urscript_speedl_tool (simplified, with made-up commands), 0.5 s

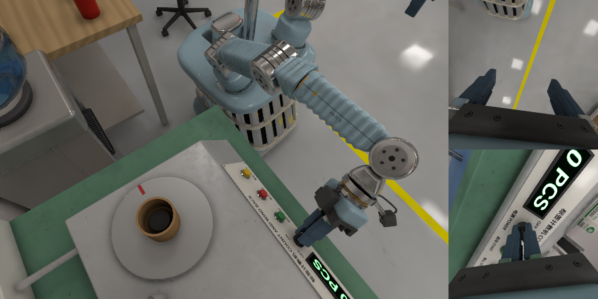R 166 580 94, -57 68 -47, 3 -55 -83, 10. L 552 498 708, 0 100 0, 75 0 66, 94. Camera 1390, 0 89 45, 100 0 0

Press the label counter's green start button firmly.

right: speedl(in_tool([-0.003, -0.002, -0.031, 0.00, 0.01, 0.01]), a=5)
right: rq_move(191)
left: speedl(in_tool([0.000, 0.000, 0.000, 0.00, 0.00, 0.00]), a=5)
left: rq_move(0)
